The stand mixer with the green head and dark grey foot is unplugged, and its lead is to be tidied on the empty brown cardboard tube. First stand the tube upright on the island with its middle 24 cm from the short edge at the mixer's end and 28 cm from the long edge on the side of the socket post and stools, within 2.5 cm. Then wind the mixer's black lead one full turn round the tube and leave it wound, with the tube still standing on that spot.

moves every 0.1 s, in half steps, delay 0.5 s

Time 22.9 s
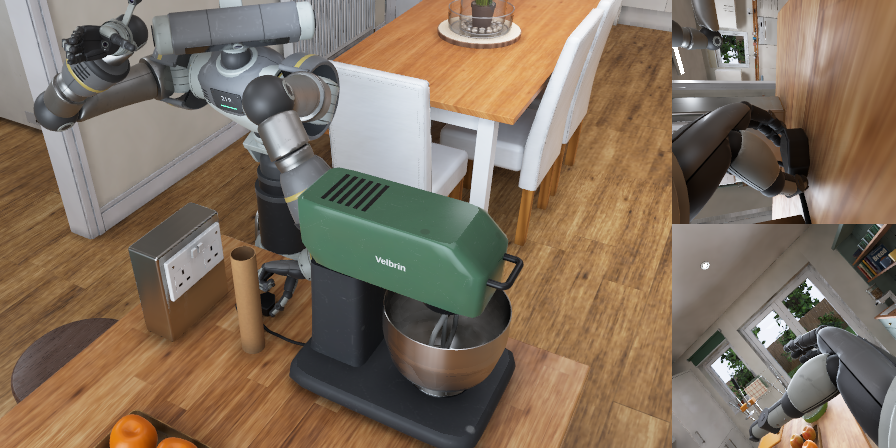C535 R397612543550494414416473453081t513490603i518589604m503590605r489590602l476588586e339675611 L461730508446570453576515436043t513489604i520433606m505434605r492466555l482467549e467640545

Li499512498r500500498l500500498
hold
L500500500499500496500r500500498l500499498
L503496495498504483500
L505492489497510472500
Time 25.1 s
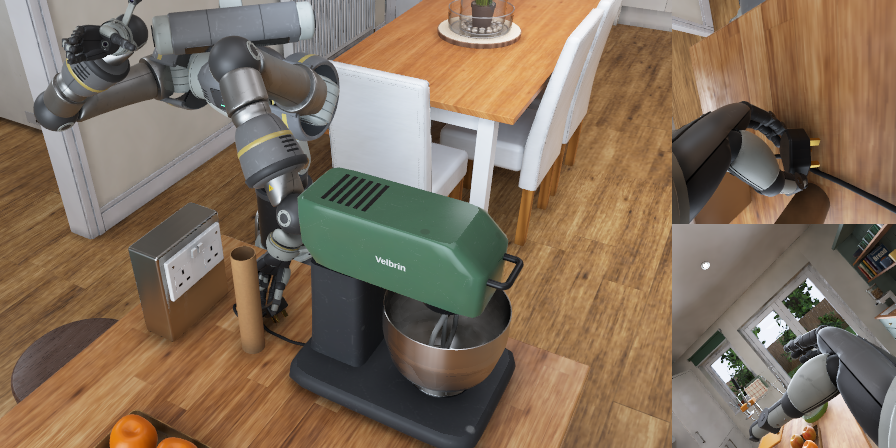C535 R397612543550494414416473453081t513490603i518589604m503590605r489590602l476588586e339674611 L466726501480574436531443424041t513488605i520434605m505435605r491465547l482465543e452625560

L499498496475526492500e514490503
L499496498475528494500e505494503
L497496497477530494500e501496502
L497496497476530496500e505500497
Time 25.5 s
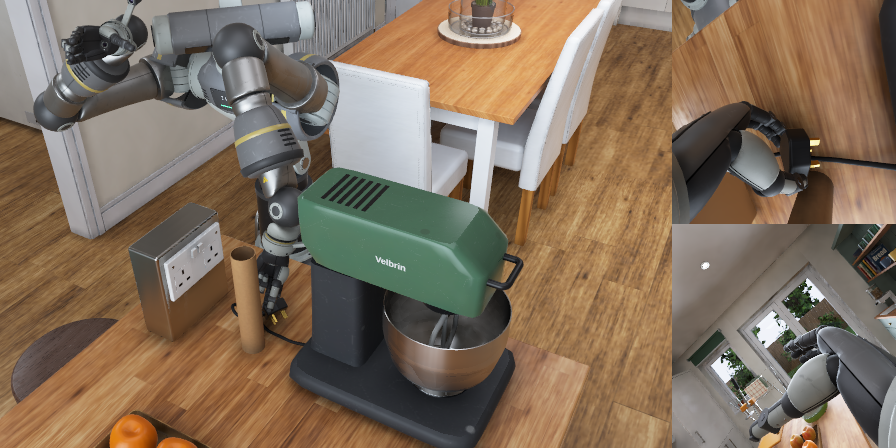C535 R397612543550494414416473453081t513490603i518589604m503590605r489590602l476588586e339674611 L466725500476565428512429431041t513488605i520434605m505435605r491465547l482465543e453621563

L497498497476530498500e495508495
L496498499476530498500e484514492
L492500498478532498500
L491498496479532501500e488520489
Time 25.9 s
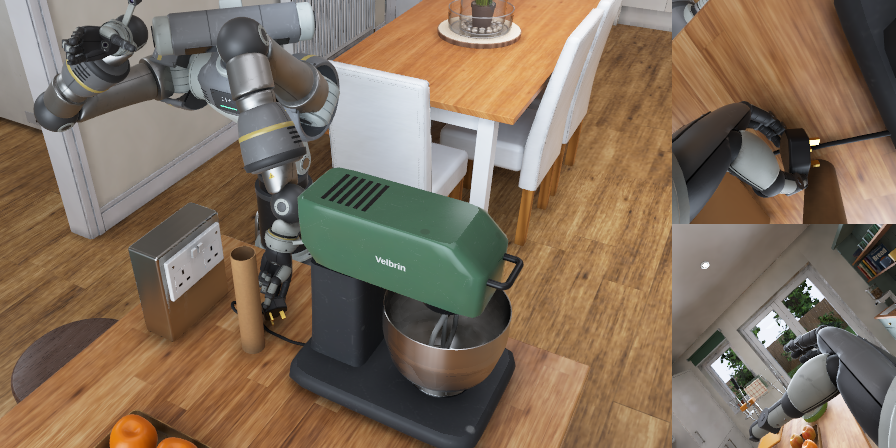C535 R397612543550494414416473453081t513490603i518589604m503590605r489590602l476588586e339675610 L465724499462551423493415447041t513488605i520434605m505435605r491465547l482465543e455619564

L492496498479532503500e495518486
L490496499479532503500
L486498498478532505500
L484496498480532505500
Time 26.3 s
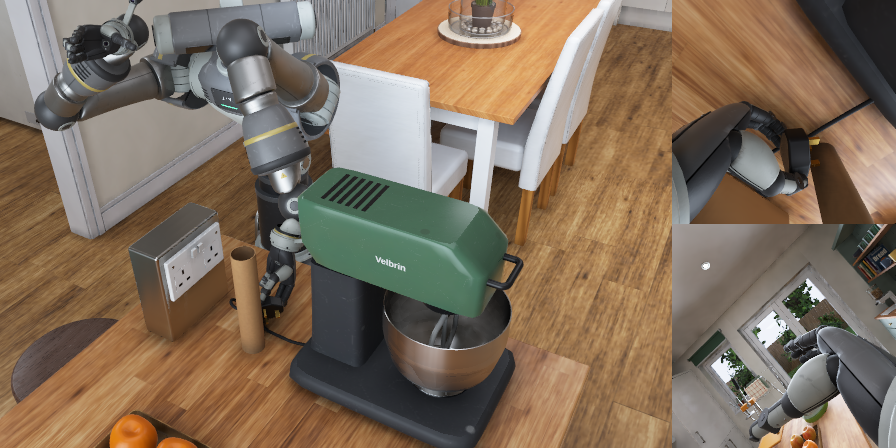C535 R397612543550494414416473453081t513490603i518589604m503590605r489590602l476588586e339675610 L464723499446539425481408466041t513488605i520434605m505435605r491465547l482465543e454622562

L482496498480532507500e507520481
L480496499480532507500e494528482
L476498498482532508500e494526484
L468494498482532508500t501475495i499513498m500513497r500499500e503518486
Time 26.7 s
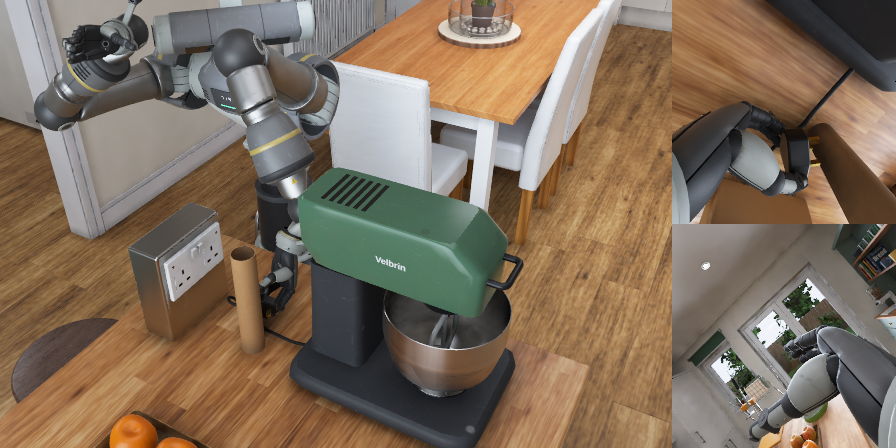C535 R397612543550494414416473453081t513490603i518589604m503590605r489590602l476588586e339675611 L461722499430528434477404484041t513488605i520434605m505435605r491465547l482465543e454625560

L465494499482532506500
L457494497484530500500
L452494494485526494500e491500504
L452494492486520484500e480490515
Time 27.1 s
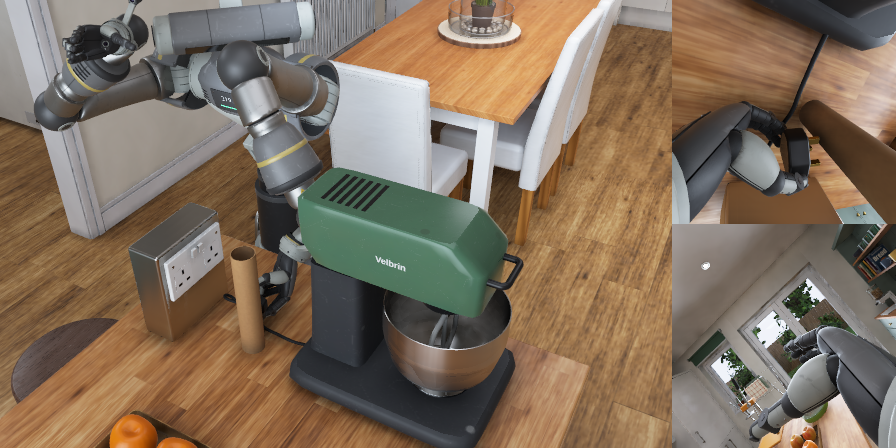C535 R397612543550494414416473453081t513490603i518589604m503590605r489590602l476588586e339674611 L456721498413514452481402506041t513488605i520434605m505434605r491465547l482465543e454630555

L457492489486512474500e471484526
L462494488487506468500e473474532
R498500501 L470496486490500465500e470474536
L477496484493496463500e457484539
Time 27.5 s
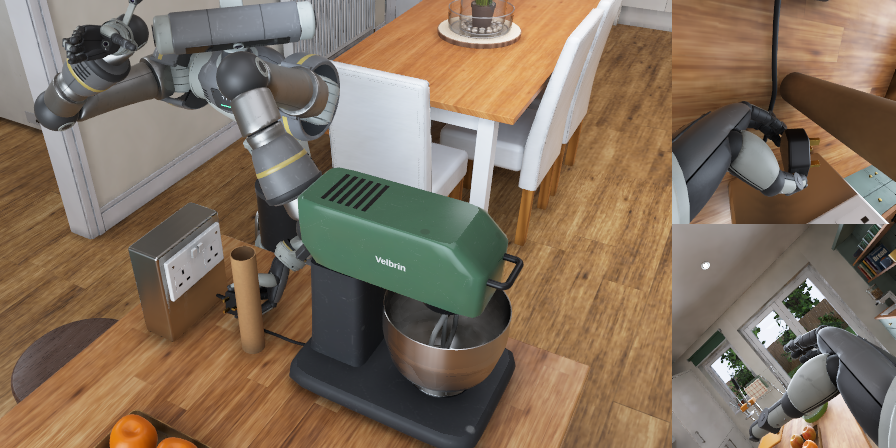C535 R397612543550494414416473453081t513490603i518589604m503590605r489590602l476588586e339675611 L448719498404507472486404523041t512488605i520435606m506434605r491464547l482465543e454632554

L478498482495494462500e453492538
L478496480499494463500e456498534
L481494479503496464500e460506527
L482494475509500465500e472512513
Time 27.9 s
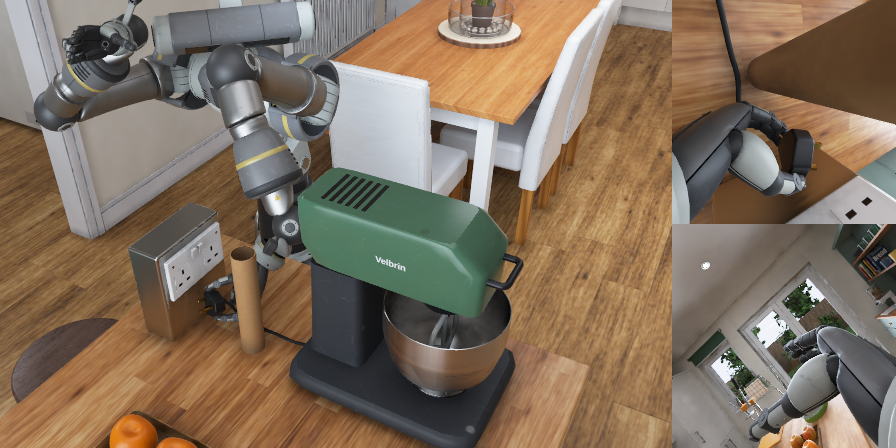C535 R397612543550494414416473453081t513490603i518589604m503590605r489590602l476588586e339675611 L440719496405524479470411534041t510488605i520435606m506434605r491464547l482465543e448628560

L482494473514504469500e476518506
L488494481511502480500e486516498
Le494506500
L500498498
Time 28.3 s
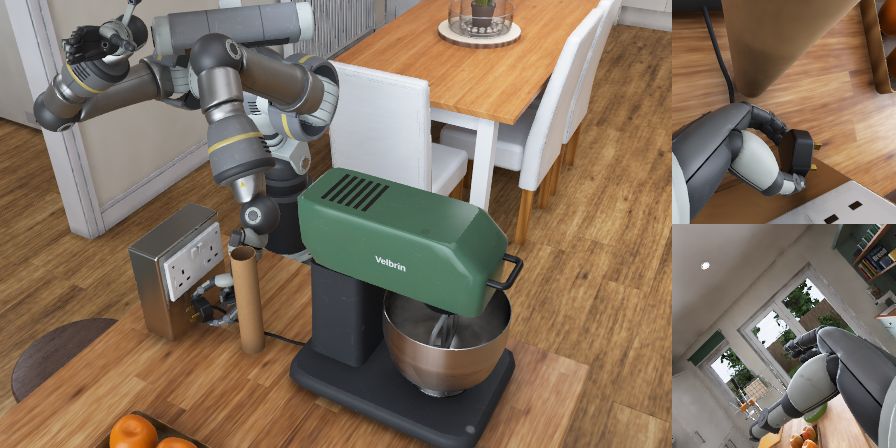C535 R397612543550494414416473453081t513490603i518589604m503590605r489590602l476588586e339674611 L436719492416549476445424535041t510488604i520435606m506434605r491464547l482465543e438628567

hold
L499500498502500500500
L494500492512506493500e502510490
L491500487522512485500e509516480
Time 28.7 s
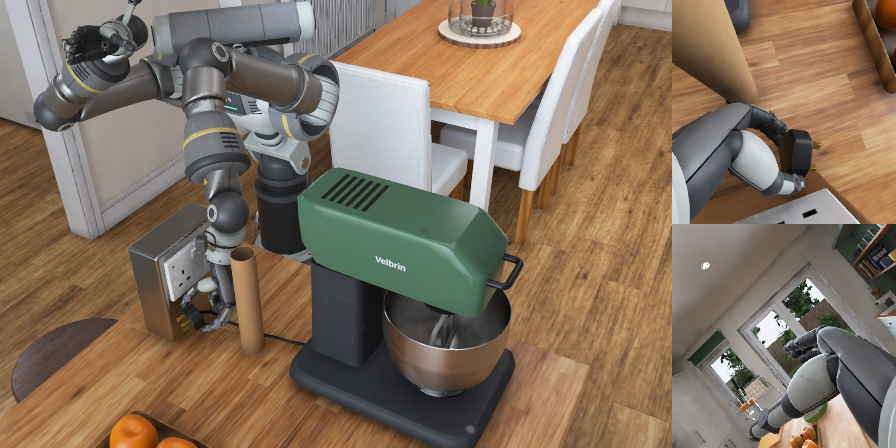C535 R397612543550494414416473453081t513490603i518589604m503590605r489590602l476588586e339675611 L433719488426565483433433531041t510488604i520435606m506434605r491464547l482465543e435631567

L492500483527514482500e519522468
L490500481527518484500e524526463
L490496481526522488500e534528455
L490494481524524494500e538532454
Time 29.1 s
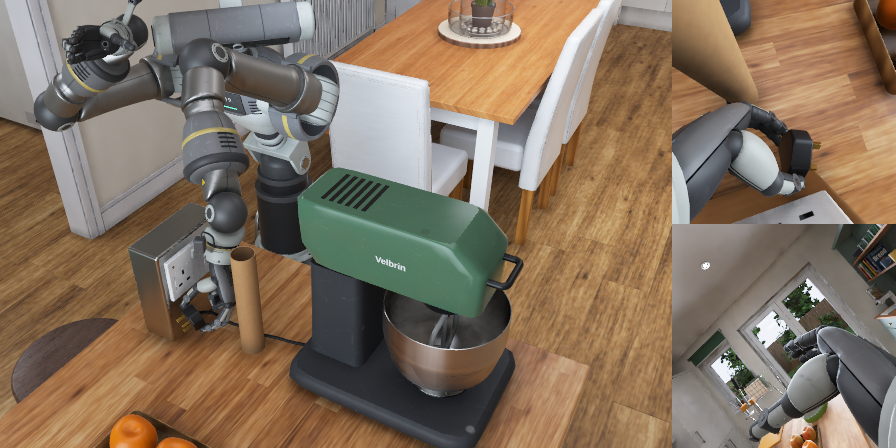C535 R397612543550494414416473453081t513490603i518589604m503590605r489590602l476588586e339675611 L433719487427566484433433531041t510488604i520435606m506434605r491464547l482465543e435632566

L492492482522526502500e536538457
L492492483520528511500e531544460
L493488488514528518500e530538464
L494486490509528521500e535528470
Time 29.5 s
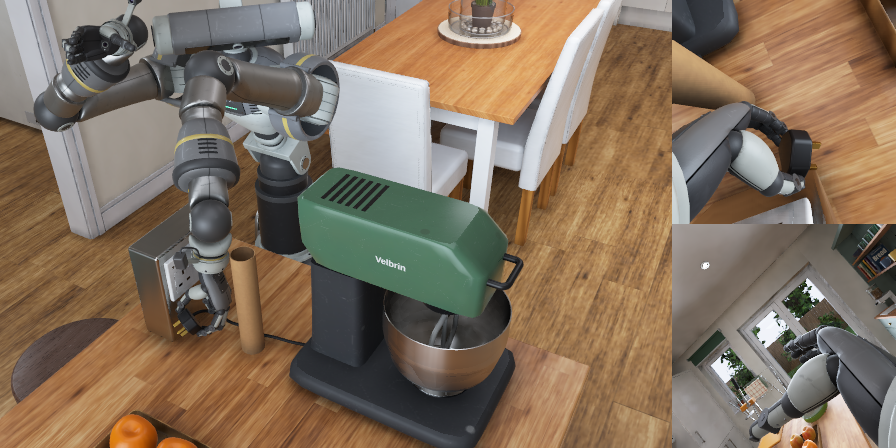C535 R397612543550494414416473453081t513490603i518589604m503590605r489590602l476588586e339675611 L432719485434575504428436527041t510488604i520435606m506434606r491464547l482465543e439636561

L498482491505530520500e536524474
L503484495503532519500e530524479
L503486495499532518500
L505482495496532516500
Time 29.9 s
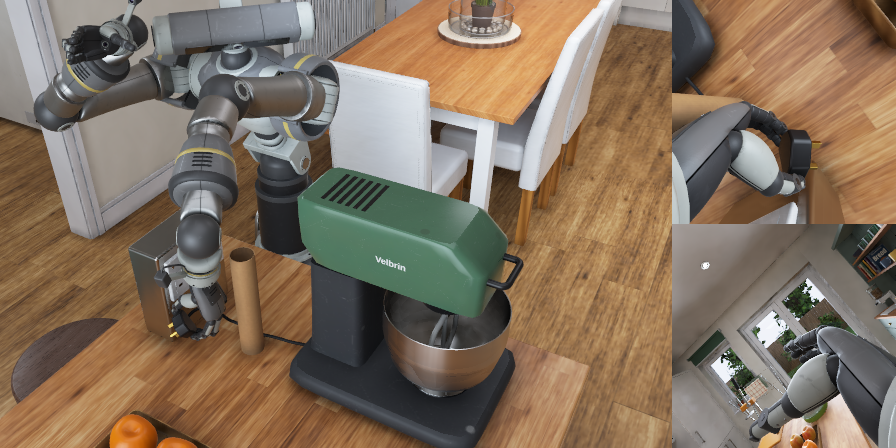C535 R397612543550494414416473453081t513490603i518589604m503590605r489590602l476588586e339675610 L430718482437572530434431529041t510488605i520435606m506434606r491464547l482465543e446644551

L509480496495534513500
L511480497493534511500
L514480495491534510500
L516476494487532509500
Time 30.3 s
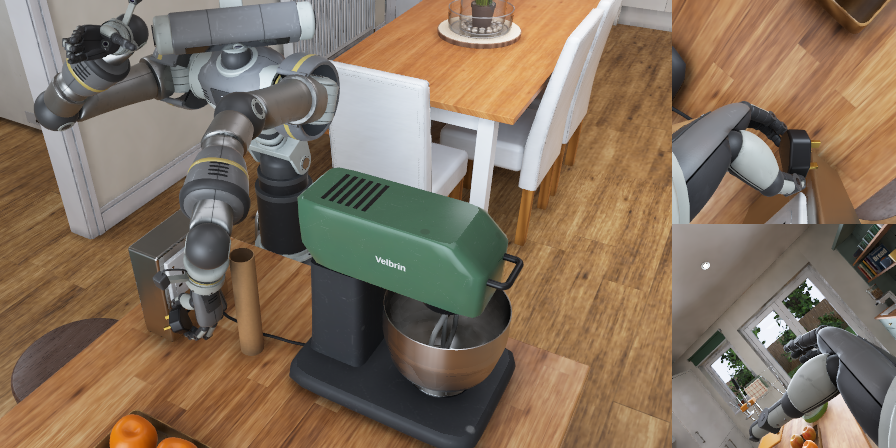C535 R397612543550494414416473453081t513490603i518589604m503590605r489590602l476588586e339675611 L430714480437560550455420540041t511488605i520435606m506434606r491464547l482465543e455650545

L523472491484528504500
L528468487482522499500
L531472483480508491500t501475494i499513498m499514496
L532478481482490483500
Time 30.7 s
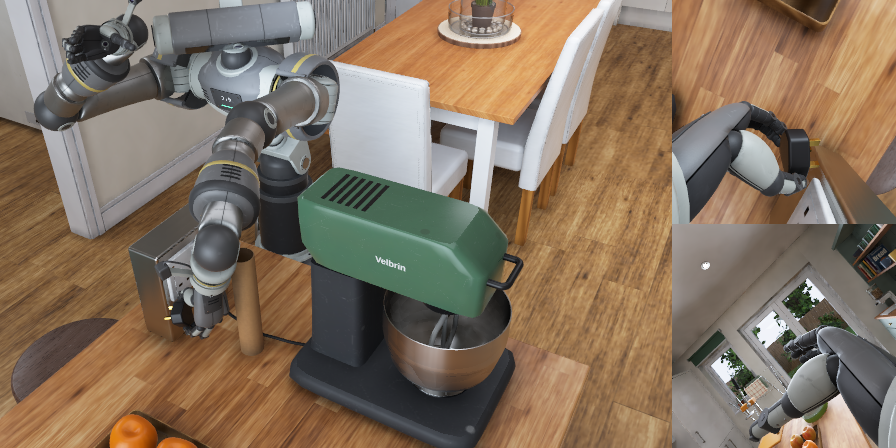C535 R397612543550494414416473453081t513490603i518589604m503590605r489590602l476588586e339675611 L432709480446557562475419553041t512488605i520435606m506434606r491464547l482465543e459653543

L528482480486478480500
L528490480492472482500t499475494
L525498482496468484500
L522500485498466485500
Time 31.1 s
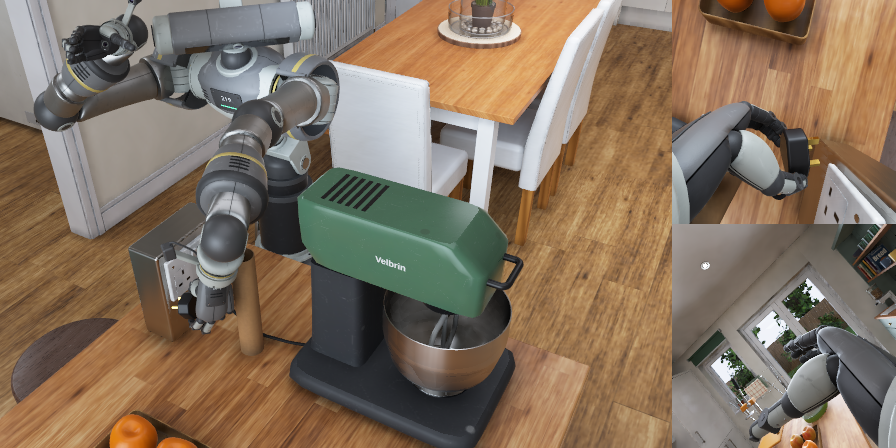C535 R397612543550494414416473453081t513490603i518589604m503590605r489590602l476588586e339675611 L438703477457564564488426566041t513488605i520435606m506435606r491464547l482465543e461649544

L522500487498466485500
L521502489499466487500
L523506489502464490500
L523506489504464493500
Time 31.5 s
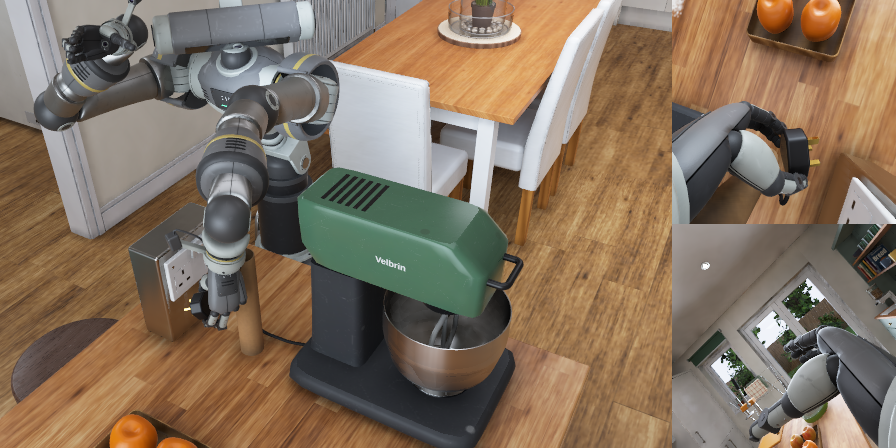C535 R397612543550494414416473453081t513490603i518589604m503590605r489590602l476588586e339675611 L444701473457575551466434568041t512489605i520435606m505435606r491464547l482465543e459645545

L521508491501464494500
L520508493501464494500
L520508495503464495500
L522510493503464497500
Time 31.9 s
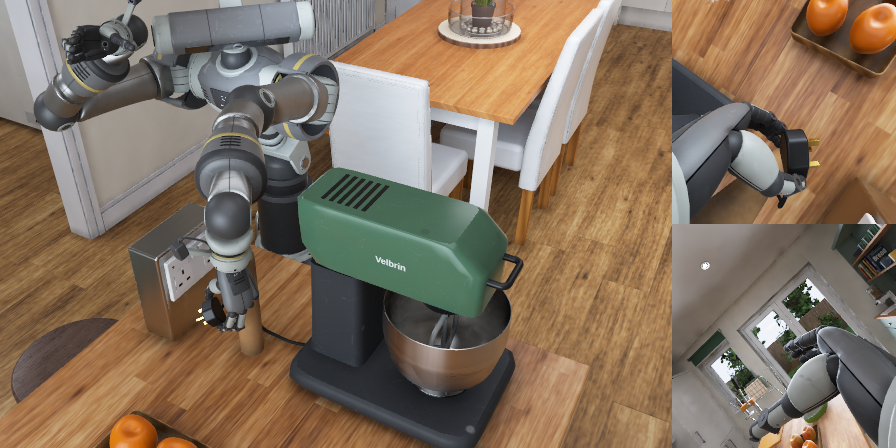C535 R397612543550494414416473453081t513490603i518589604m503590605r489590602l476588586e339675611 L449701470453579538443439556041t511489604i520435606m505435606r491464547l482465543e458646545

L522510495502464500500
L521512497501464502500t500475495m500513496
L521512499500464502500
L521514499500464502500
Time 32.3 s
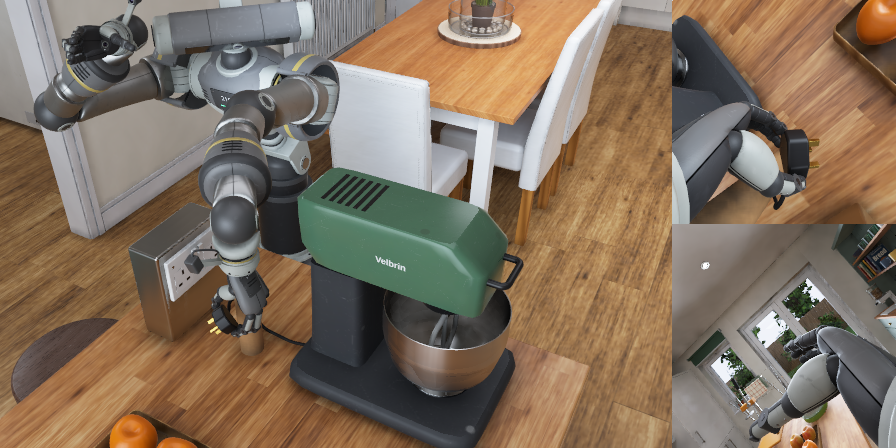C535 R397612543550494414416473453081t513490603i518589604m503590605r489590602l476588586e339675611 L453703468448581527429441539041t511489604i520435606m505435606r491464547l482465543e458648545

L518514501497466503500
L518514502495466505500
L517514506493464504500
L518518509490464506500
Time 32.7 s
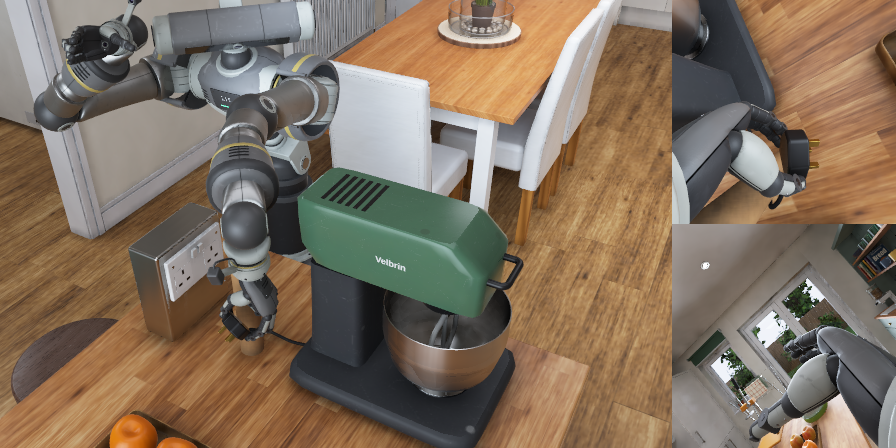C535 R397612543550494414416473453081t513490603i518589604m503590605r489590602l476588586e339675611 L458705466442580511421440514041t510489604i520435606m505435606r491464547l482465543e459649544

L517520513486468505500
L517520515484468504500
L514520516482468506500
L514520516482470506500
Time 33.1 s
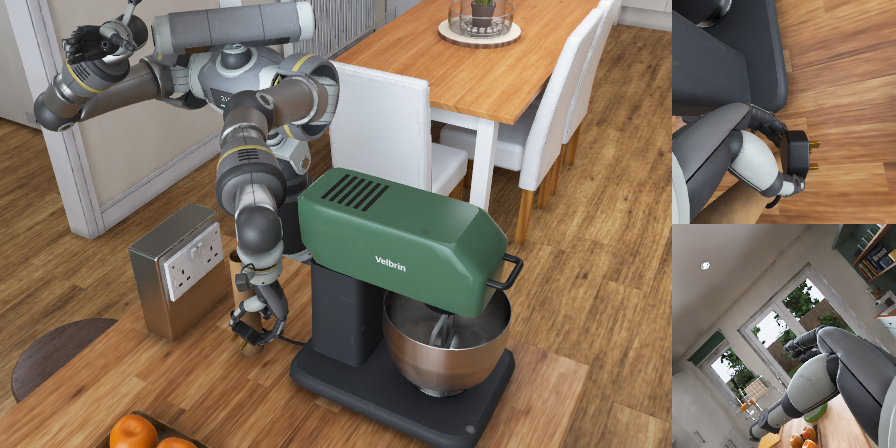C535 R397612543550494414416473453081t513490603i518589604m503590605r489590602l476588586e339675611 L461708466439579495421438496041t509489604i520436606m505435606r491464547l482465543e457647545

L514520518481470503500e491468520
L514520520479470501500e503458521
L513520522479470501500e507460520
L511520521481468501500e504470517
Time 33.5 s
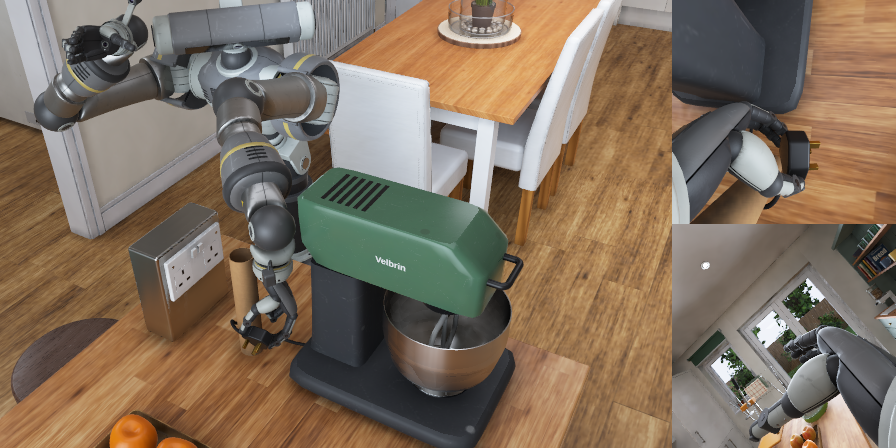C535 R397612543550494414416473453081t513490603i518589604m503590605r489590602l476588586e339675611 L466713468440574469428433481041t509489604i520436606m505435606r491464547l482465543e450641551

L509518521485466500500e502476515
L510514519488466499500e499482512
L510510517490466499500e498488510
L508508517494468500500e492494508
